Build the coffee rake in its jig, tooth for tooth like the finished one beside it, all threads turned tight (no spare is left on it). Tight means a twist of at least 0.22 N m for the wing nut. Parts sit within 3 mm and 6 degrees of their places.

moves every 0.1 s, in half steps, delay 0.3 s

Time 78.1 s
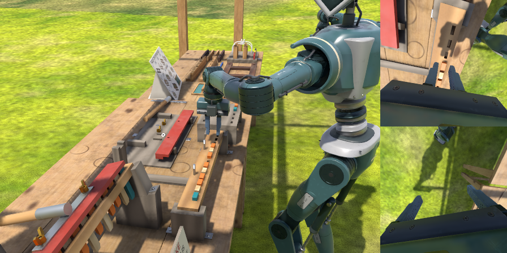C525 R655611665500600500401500487110e726577653 L517637535499600500597501478026e536576463

L501506640
L501506642
L501506642
L501506642502502499500
L501506640
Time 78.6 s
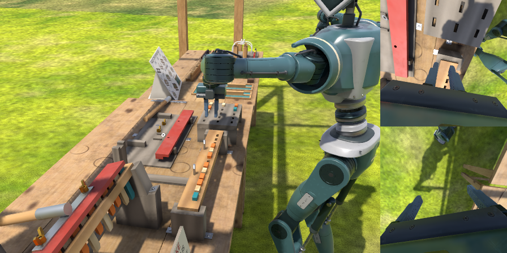C525 R654611665500600500401500487110e726577653 L517638572500600500598500478026e517566499

L501506640502500499500e510502637
L501508640
L501514630502500499500
L500532594
L498544552
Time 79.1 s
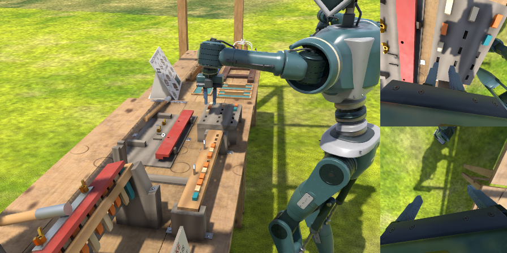C525 R654611666500600500401500487110e726577653 L518639608500600499597499478026e517566536

L496532518
hold
L497502499
hold
hold
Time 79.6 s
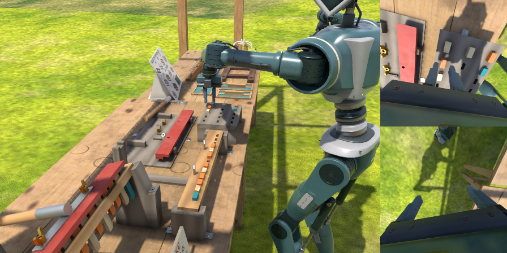C525 R654611665500600500401500487110e726577653 L518646622501600500597499477026e522572550

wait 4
L499514498
L499526498
L500532500
L498528501499500503481
L500518500
L500506500500500500500
